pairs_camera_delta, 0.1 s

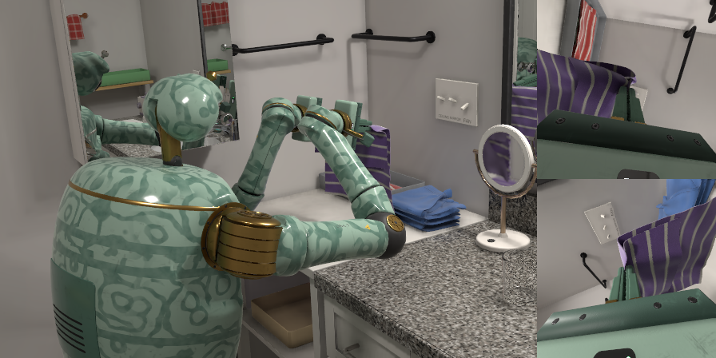R 235 -129 1626, 60 -5 80, -14 98 17, 2. L 158 -153 1753, 65 -3 76, 13 -98 -15, 2. Base. Camera 1508, -7 -96 -28

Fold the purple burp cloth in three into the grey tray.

R: position x=+1 y=+1 z=+1 grip=-2 | L: position x=+1 y=+1 z=+1 grip=-1 | base forward=+6 left=+0 turn_left=+0.3
